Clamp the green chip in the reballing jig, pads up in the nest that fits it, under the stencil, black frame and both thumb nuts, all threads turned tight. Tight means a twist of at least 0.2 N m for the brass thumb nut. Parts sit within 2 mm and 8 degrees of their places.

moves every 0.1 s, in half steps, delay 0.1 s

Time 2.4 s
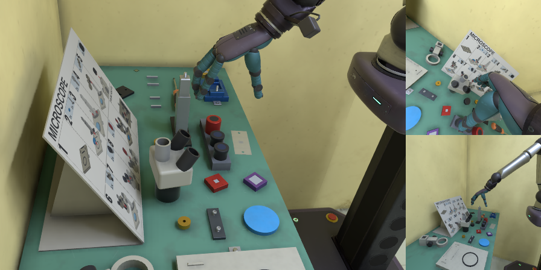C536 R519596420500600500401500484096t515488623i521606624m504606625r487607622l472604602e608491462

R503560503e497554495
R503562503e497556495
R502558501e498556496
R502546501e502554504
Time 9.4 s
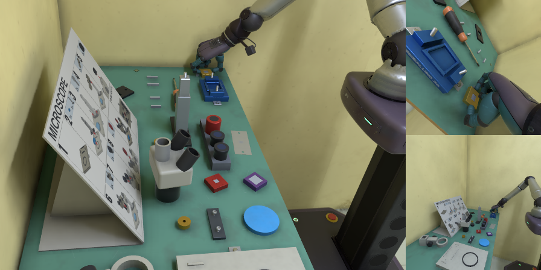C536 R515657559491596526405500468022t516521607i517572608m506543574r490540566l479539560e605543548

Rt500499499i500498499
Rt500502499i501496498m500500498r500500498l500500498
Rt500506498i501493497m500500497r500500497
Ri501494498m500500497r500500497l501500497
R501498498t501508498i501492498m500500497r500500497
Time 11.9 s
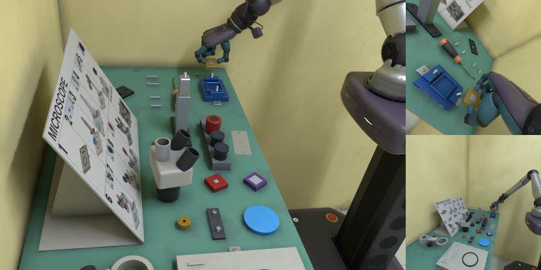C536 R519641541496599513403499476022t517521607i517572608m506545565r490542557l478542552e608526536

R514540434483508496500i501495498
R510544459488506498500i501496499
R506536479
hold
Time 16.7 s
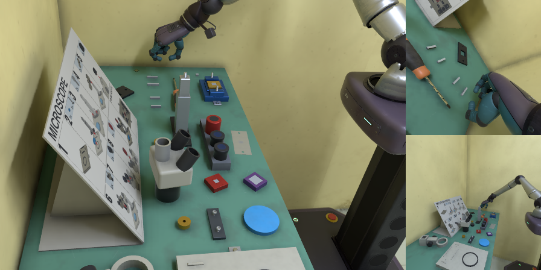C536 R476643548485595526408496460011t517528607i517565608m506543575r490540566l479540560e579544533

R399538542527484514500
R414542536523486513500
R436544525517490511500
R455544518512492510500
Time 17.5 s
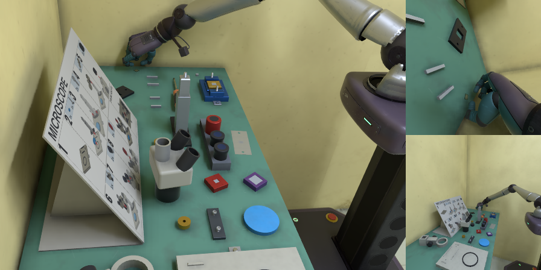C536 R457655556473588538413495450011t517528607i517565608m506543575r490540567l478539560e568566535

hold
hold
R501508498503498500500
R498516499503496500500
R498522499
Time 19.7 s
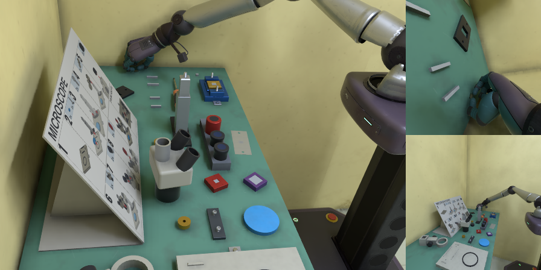C536 R455658556472588539414495449001t517535606i518558608m506543575r490540566l478539560e567570535

Rt501504498m500500497r500500497l501501497
Rm500500497r500500497
Rt501504498m500500497r500500497l501500498
Rm500500497r500500497l500500498
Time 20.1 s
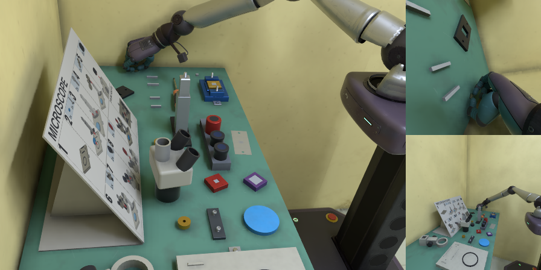C536 R455658556472588539414495449001t517535606i518558608m506543570r490540562l479540556e567570535

Rm500500497r500500497l500500498
hold
Rm500500497r500501497l500501498
hold
Rm500500497r500501498l500501498
R506506499
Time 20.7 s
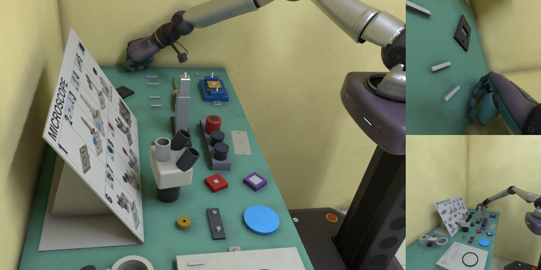C536 R455658556472588539414495449001t517535606i518558608m506544564r490541557l478541552e567570535

R506504499m500501498r499501499l500501498
hold
hold
Rr500501499
hold
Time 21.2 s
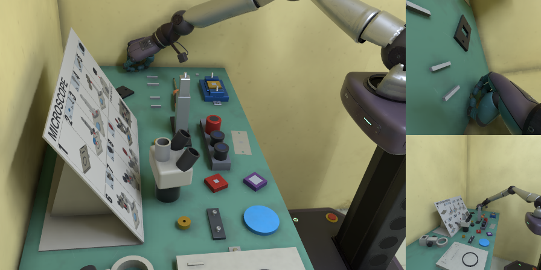C536 R456658556472588539414495449002t518535606i518558608m506545563r490543556l478542551e567570535

hold
hold
hold
hold
hold
hold
R504504498
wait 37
R504504498500502500500
hold
hold
hold
hold
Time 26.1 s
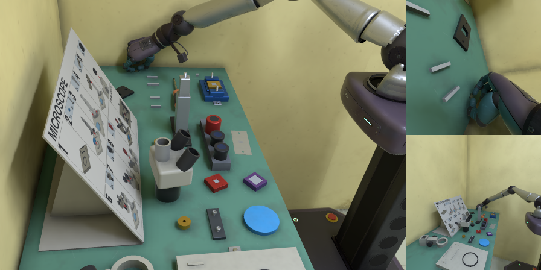C536 R456658556472588539414495450002t517534606i518558608m506545563r490543556l478542551e567569535

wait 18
Rt499504499i501494497
hold
R503504497
hold
hold
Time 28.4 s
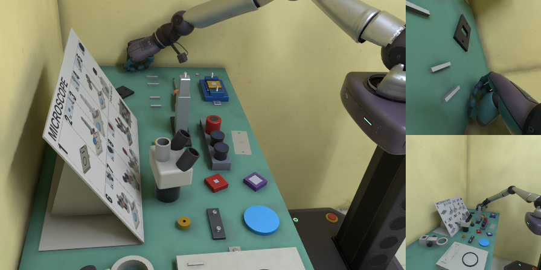C536 R456658556472588539414495450002t516534606i518558607m506545563r490543556l478542551e567569535

hold
R504504498
hold
hold
hold
hold
hold
Rt501505498
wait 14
R504504495
hold
hold
hold
hold
hold
hold
hold
hold
hold
hold
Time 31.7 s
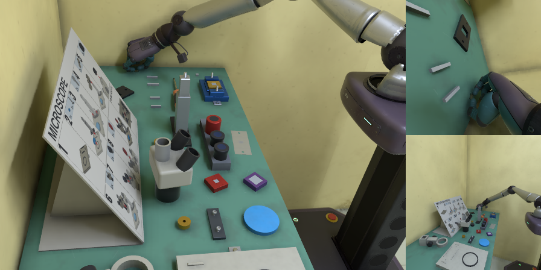C536 R456658556472588539414495450002t516534606i518558607m506545563r490543556l478542551e567569535

Rt502505498i501495498
hold
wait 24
Rt503506497
hold
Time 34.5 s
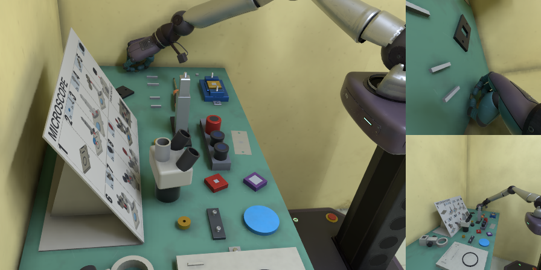C536 R456658556472588539414495450002t517534606i518558608m506545563r490543556l478542551e567569535

hold
hold
hold
hold
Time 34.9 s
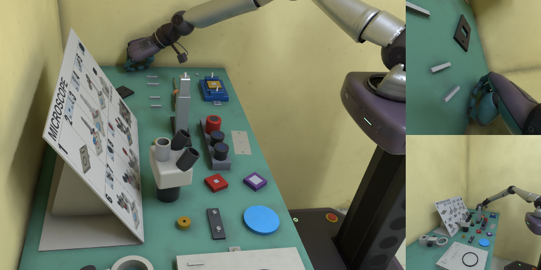C536 R456658556472588539414495450002t518534606i518558608m506545563r490543556l478542551e567569535

R504504495498502499500
hold
hold
R504504495500500500500
hold
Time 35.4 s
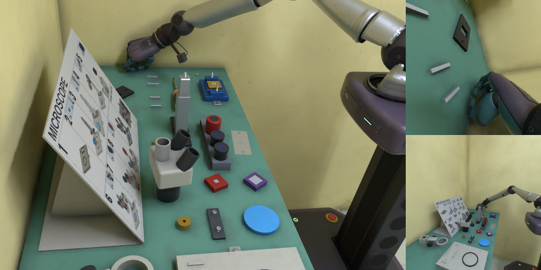C536 R456658556473588539413495451002t518534606i518558608m506545563r490543556l478542551e567569535

hold
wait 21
R502504494
hold
hold
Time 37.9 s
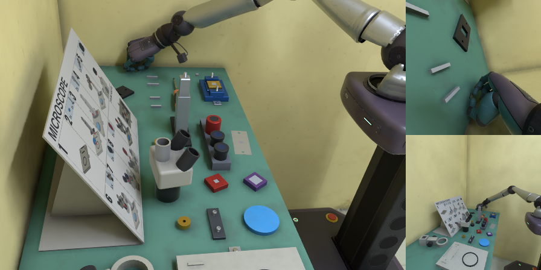C536 R456658556473588539413495450002t518534606i518558608m506545563r490543556l478542551e567569535

Rt501505498
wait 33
R502504494500502500500
hold
hold
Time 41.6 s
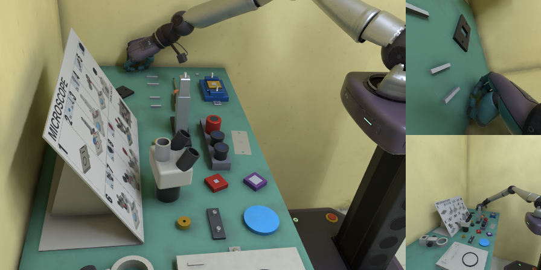C536 R456658556473588539413495451002t518534606i518558608m506545563r490543556l478542551e567569534

hold
R503504497
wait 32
R502504494
hold
hold
hold
hold
hold
hold
R503504497
hold
hold
hold
hold
hold
hold
hold
hold
hold
hold
hold
Rt500505498
hold
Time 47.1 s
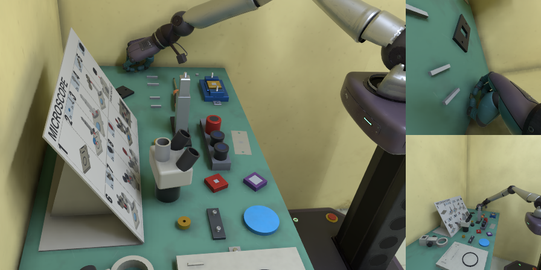C536 R455658555473588539413495451002t518534606i518558608m506545563r490543556l478542551e567568534

hold
hold
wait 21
R501504496
hold
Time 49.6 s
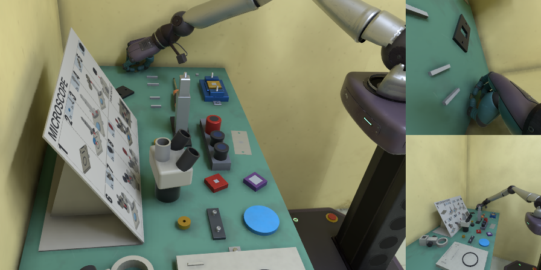C536 R455658555473588539413495451002t517534606i518558608m506545563r490543556l478542551e567568534

hold
R503504497
R503504497500502500500
hold
hold
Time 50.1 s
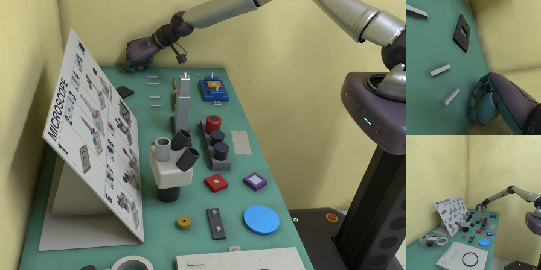C536 R455658555473588540413495452002t517534606i518557608m506545563r490543556l478542551e566568534

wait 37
R502504494
hold
hold
hold
hold
hold
hold
hold
hold
hold
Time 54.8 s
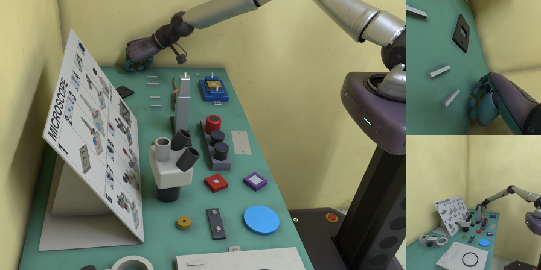C536 R455658555473588540412495452002t517534606i518557608m506545563r490543556l478542551e566568534

hold
hold
hold
hold
Rt502505498
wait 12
R503504497500502497500
hold
hold
R504504495500500500500
hold
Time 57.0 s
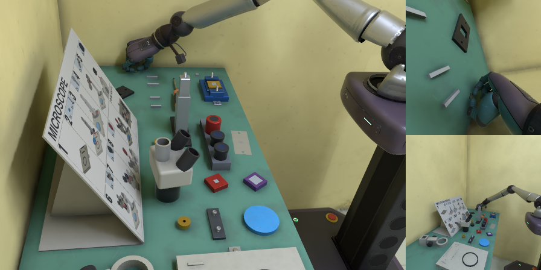C536 R455658555474588540412496453002t517534606i518557608m506545563r490543556l478542551e566568533

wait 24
R502504494
hold
hold
hold
hold
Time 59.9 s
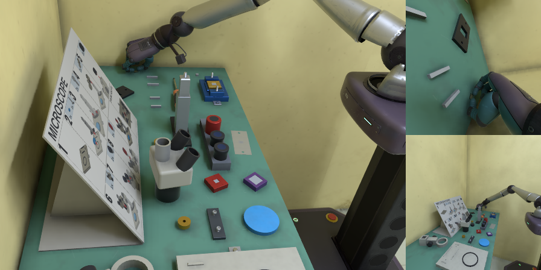C536 R455658555474588540412495453002t517534606i518557608m506545563r490543556l478542551e566567533

hold
hold
Rt503506497
hold
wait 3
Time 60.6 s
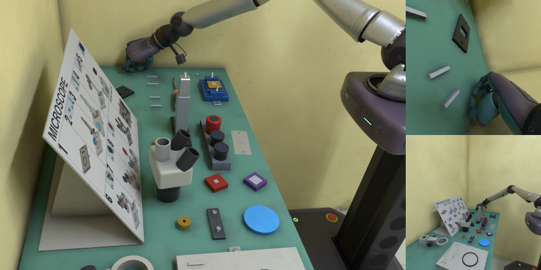C536 R455658555474588540412495453002t518534606i518558608m506545563r490543556l478542551e566567533

hold
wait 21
R504504495498502499500
Rt501505498
hold
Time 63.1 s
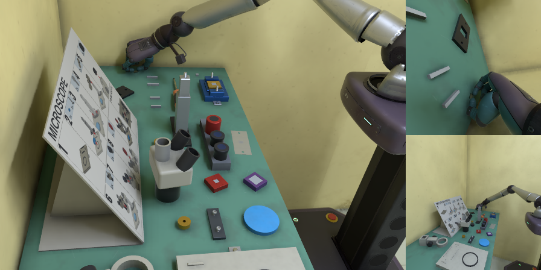C536 R455658555474588540412495453002t518534606i518558608m506545563r490543556l478542551e566567533

R503504497500500500500
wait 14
R502504494
hold
hold
R503504497
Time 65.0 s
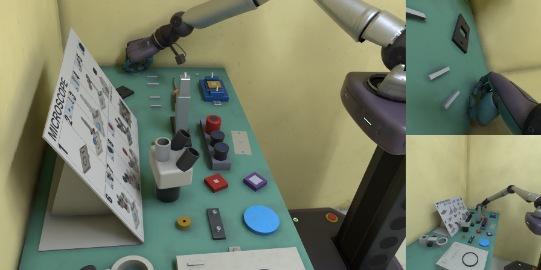C536 R455658554474588540412495453002t518534606i518558608m506545563r490543556l478542551e565567533

hold
hold
hold
hold
hold
hold
hold
hold
hold
hold
hold
hold
hold
hold
hold
hold
hold
hold
hold
hold
hold
R503504497500502500500
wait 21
R502504494
hold
hold
hold
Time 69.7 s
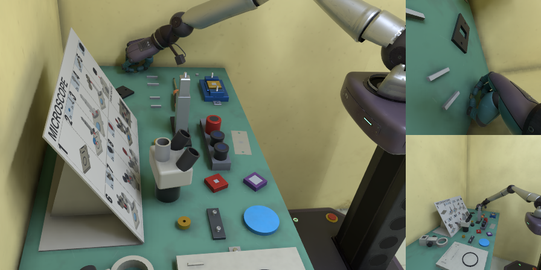C536 R455658554474588540411495454002t518534606i518557608m506545563r490543556l478542551e565567532

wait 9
Rt500505498
hold
hold
hold
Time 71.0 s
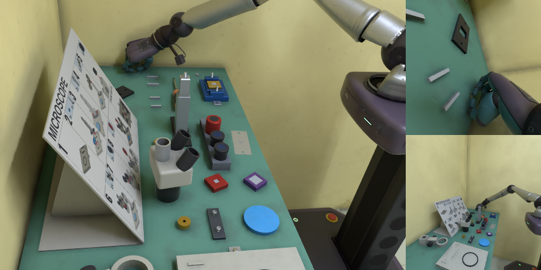C536 R455658554474588540411495454002t517534606i518557608m506545563r490543556l478542551e565567532

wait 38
R503504497498502499500
hold
hold
R503504497500500500500
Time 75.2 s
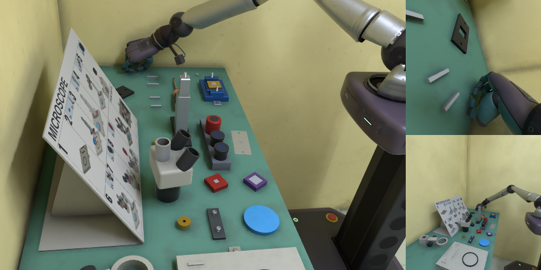C536 R455658554475588540411495455002t517534606i518557608m506545563r490543556l478542551e565567532

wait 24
R502504494
hold
hold
hold
